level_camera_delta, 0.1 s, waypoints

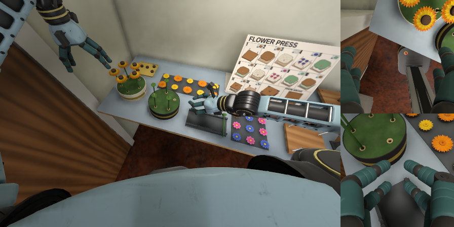R 117 448 319, -60 65 46, 67 10 73, 18, tips 19 -17 131, 19 17 131, -19 18 131, -19 -17 131. L -299 270 371, 0 100 0, 99 0 14, 112, tips 19 66 131, 19 -66 131, -19 -66 131, -19 66 131. Base. Camera 550, 0 86 51, 100 0 0

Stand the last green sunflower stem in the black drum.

R517500504490510488501t500500500i500500500m500500500r500499499 L499501500500500500500 B500500500
